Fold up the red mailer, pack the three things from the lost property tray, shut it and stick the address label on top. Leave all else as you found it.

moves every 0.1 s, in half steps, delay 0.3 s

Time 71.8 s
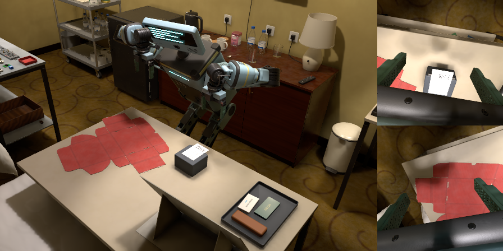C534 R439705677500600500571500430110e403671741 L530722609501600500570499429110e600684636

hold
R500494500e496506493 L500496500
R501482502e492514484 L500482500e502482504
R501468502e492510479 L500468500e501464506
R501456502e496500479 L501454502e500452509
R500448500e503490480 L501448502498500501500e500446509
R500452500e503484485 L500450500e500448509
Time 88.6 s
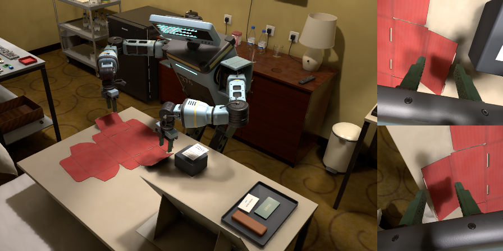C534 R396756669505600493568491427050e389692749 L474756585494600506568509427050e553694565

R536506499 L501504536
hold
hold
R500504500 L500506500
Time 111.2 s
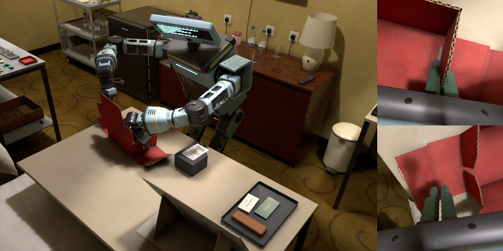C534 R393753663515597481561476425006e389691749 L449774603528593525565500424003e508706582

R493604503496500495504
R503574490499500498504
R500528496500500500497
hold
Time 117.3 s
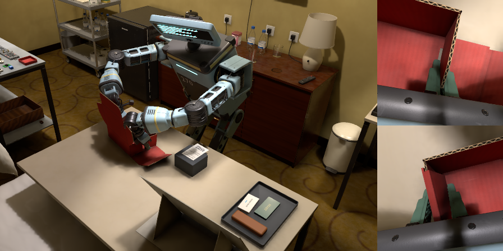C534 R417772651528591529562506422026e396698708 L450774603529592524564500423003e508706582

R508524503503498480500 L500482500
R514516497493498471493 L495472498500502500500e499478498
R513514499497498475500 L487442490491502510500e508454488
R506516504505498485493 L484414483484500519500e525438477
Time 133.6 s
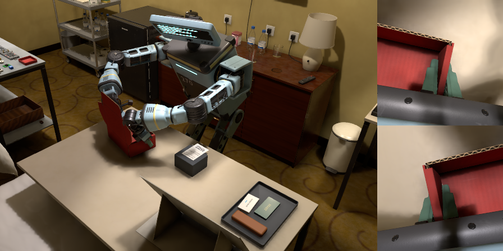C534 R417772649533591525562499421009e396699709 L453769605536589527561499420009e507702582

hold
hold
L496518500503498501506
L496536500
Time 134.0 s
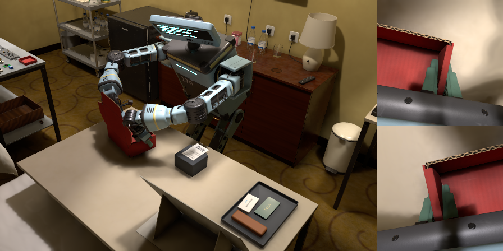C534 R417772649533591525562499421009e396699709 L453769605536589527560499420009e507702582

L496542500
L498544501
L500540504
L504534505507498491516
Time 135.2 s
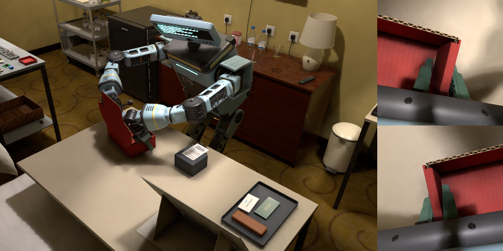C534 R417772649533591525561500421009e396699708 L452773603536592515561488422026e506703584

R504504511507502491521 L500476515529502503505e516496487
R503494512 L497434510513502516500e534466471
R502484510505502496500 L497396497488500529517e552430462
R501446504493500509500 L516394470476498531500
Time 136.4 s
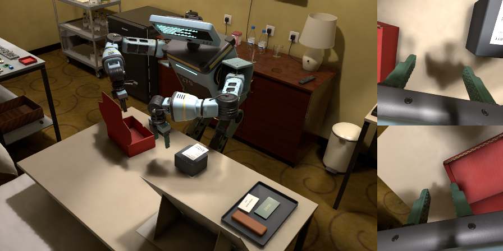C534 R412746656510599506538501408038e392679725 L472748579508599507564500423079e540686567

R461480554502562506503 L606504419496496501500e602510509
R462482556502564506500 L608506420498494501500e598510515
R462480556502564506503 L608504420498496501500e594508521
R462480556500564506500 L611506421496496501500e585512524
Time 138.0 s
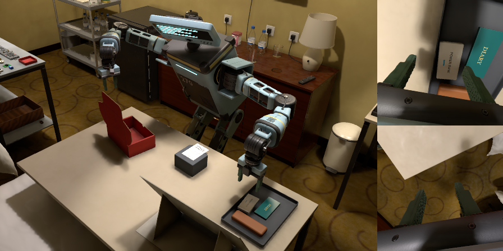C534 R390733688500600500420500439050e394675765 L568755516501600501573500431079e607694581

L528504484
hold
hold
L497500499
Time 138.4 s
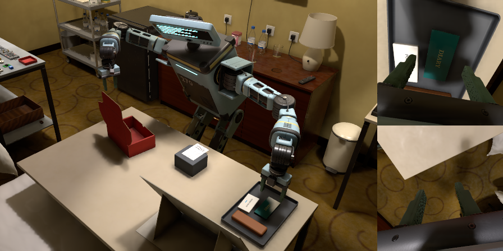C534 R390733688500600500420500439050e394675765 L588758506499600501575501434079e606694580

hold
hold
R501500502
hold
hold
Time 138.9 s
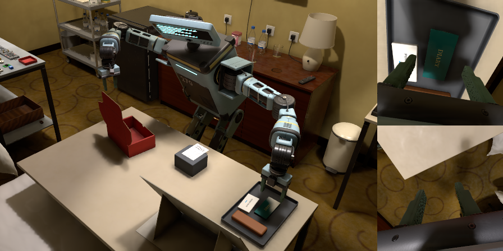C534 R390733688500600500420500439050e394675765 L587758506500600500575500434079e606694580

hold
L495520493500500500497
L490538487
L489546483500502500497
L491546482
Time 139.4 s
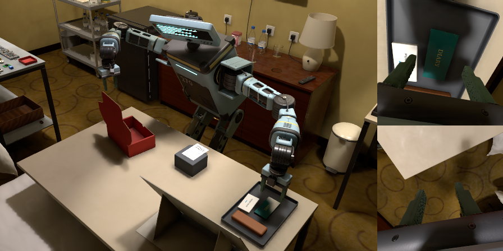C534 R390733689500600500421500439050e394675765 L587758506500600500575500434079e606694580

L494550490e475504486
L499550496
L499536498
L500524500
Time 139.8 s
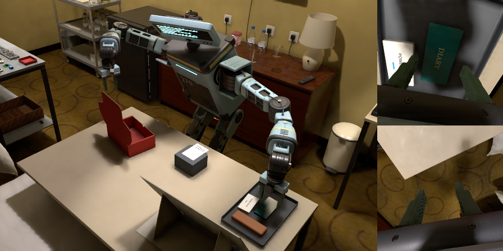C534 R390733688500600500420500439050e394675765 L585767503500600500574501433073e600696577

L500510500
hold
L502504499500500500500
L500504500500500500460
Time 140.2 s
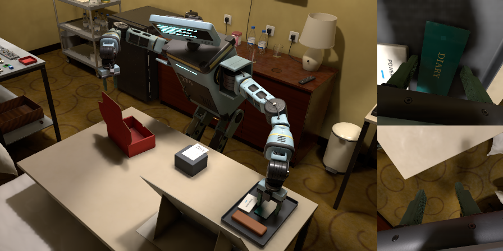C534 R390733689500600500420500439050e394675765 L585775502500600500574501433072e597697575

L501504502500500500460
L501504502501500502460
L501504502500500500490
L500500500500500500490
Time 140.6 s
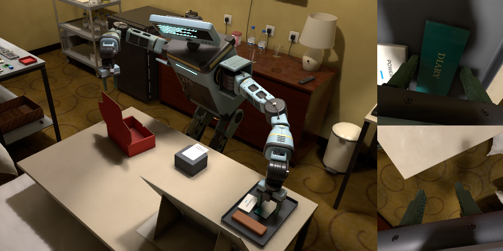C534 R390733689500600500420500439050e394675765 L585775502500600500574499433065e597697575

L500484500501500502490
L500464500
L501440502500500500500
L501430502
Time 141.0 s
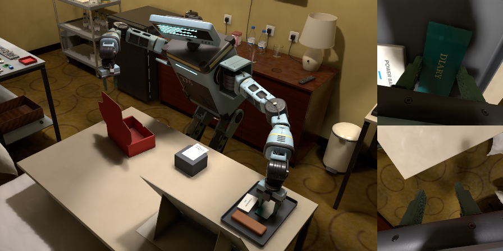C534 R390733689500600500420500439050e394675765 L585775502500600500574500433057e597697575

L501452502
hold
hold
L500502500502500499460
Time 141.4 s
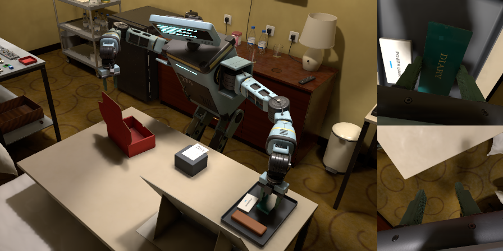C534 R390733689500600500420500439050e394675765 L585763502500600499574500433058e600695577

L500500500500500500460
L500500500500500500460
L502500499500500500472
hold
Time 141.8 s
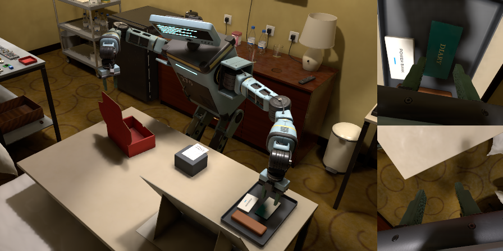C534 R390733688500600500420500439050e394675765 L585761502500600500574500433042e600694577

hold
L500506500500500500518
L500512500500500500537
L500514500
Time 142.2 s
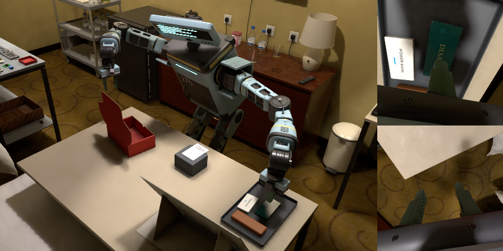C534 R390733689500600500420500439050e394675765 L585761502500600500574500433000e600694577

L502512499500500500540
L502512499500498500527
L500514500500498500530
L498514501
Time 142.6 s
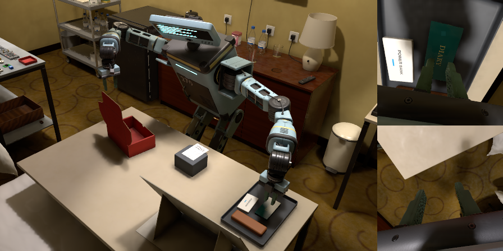C534 R390733689500600500420500439050e394675765 L585763502500600500574500433028e600695577

L500516500
L500532500
L500546500
L502538499
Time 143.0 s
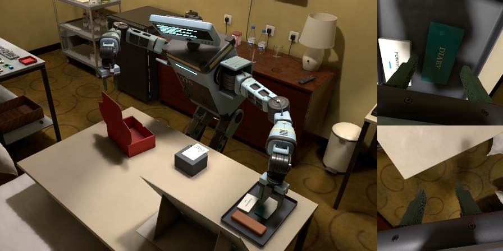C534 R390733689500600500420500439050e394675765 L585766502500600500575500434073e599695576

L502522499
L500510500
hold
hold
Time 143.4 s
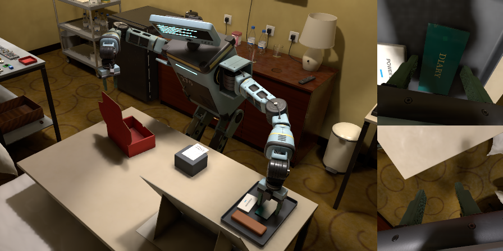C534 R390733688500600500420500439050e394675765 L585774502500600500575500434073e597697575

L498504501500500500460
L498504501501500502460
L500504500501500502460
hold
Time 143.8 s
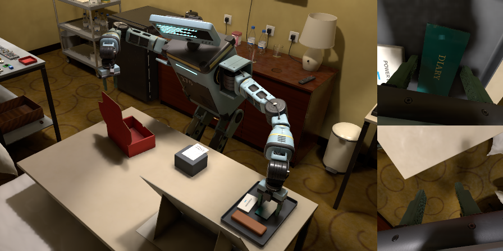C534 R390733689500600500420500439050e394675765 L586775502500600500575500434073e597698575

hold
L498504501500500500460
L498504501500500500490
L498504501500500500490
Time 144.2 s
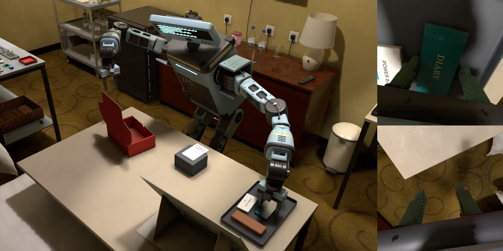C534 R390733689500600500420500439050e394675765 L586775502500600500575500434060e597698575

L498502501500500500490
L500488500
L500468500
L500440500
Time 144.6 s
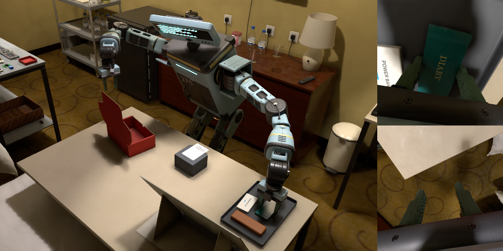C534 R390733689500600500420500439050e394675765 L585775502500600500575500434057e597698575

L501424502
L501448502
L500482500502500499500
hold
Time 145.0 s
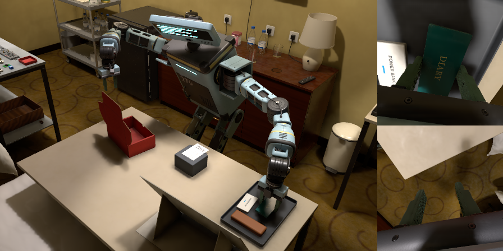C534 R390733688500600500420500439050e394675765 L585768502500600499575500434057e600696577

hold
hold
hold
L503500501
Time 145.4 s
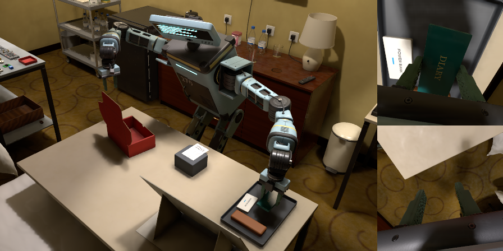C534 R390733688500600500420500439050e394675765 L585761502500600500575500434057e601695577

hold
hold
hold
L458490525500514500500
L414480549500526500500
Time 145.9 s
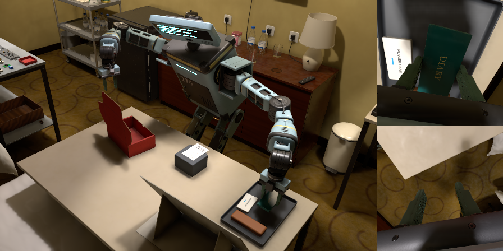C534 R390733689500600500420500439050e394675765 L586761502500600500575500434057e601695577

L390474563500532500500
L387474567503534501500
L387474567503534501500
L385476567502534499500
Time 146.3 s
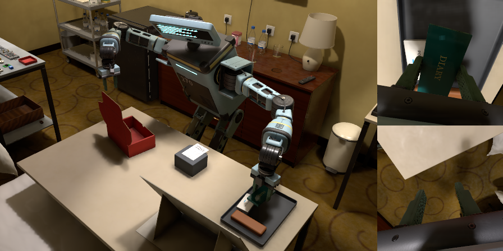C534 R390733689500600500420500439050e394675765 L574759509500600499566499425057e604694579

L382476566500536500500
L382474566500536500500e467490477
L385476567503534501500e460486475
L384478570503534501500e448486471
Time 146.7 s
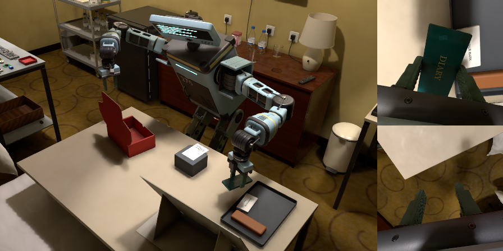C534 R390733688500600500420500439050e394675765 L550753523501600500545500411057e604694579

L388488575500534500500e444492473
L389492579500534500500e440488472
L392498580500534500500
L392500580500534500500
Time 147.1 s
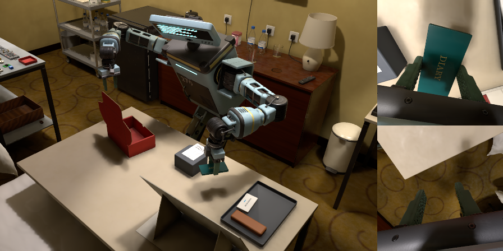C534 R390734689500600500420500439050e394675765 L525749538500600500521500402057e595691574

L390500580501536502500
L390500580503534501500
L390500580500534500500e393490486
L393500582500534500500e392490494
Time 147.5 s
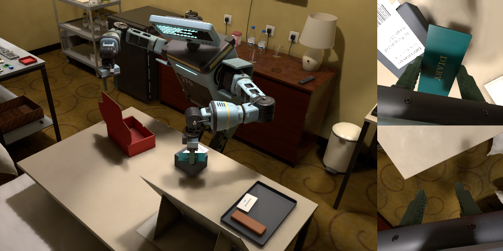C534 R390733689500600500420500439050e394675765 L501748555500600500496500400057e580689568

L395498583501534502500e393492502
L397502586501534502500e392498509
L400502589500534500500e386500517
L402504595500534500500e386502526
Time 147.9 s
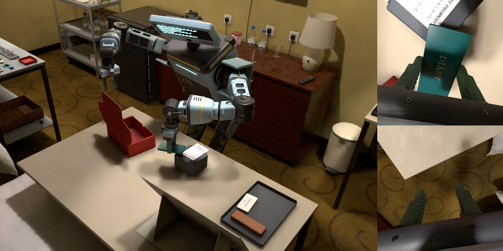C534 R390733689500600500420500439050e394675765 L478748573501600500470500405057e558688565

L403502592501534502500e391500535
L404504594501534502500e390504544
L406504593500534500500e392504554
L406504593500534500500e396504563
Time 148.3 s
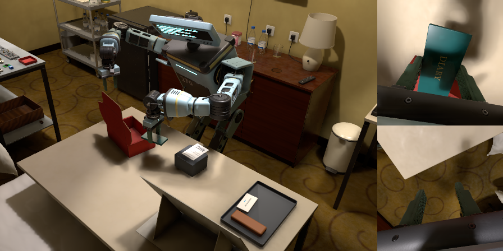C534 R390733689500600500420500439050e394675765 L457749592500600500447500415057e533688569

L410516588499532503500e404510568
L422544579499528503500e415526568
L448578549501518502500
L479612517
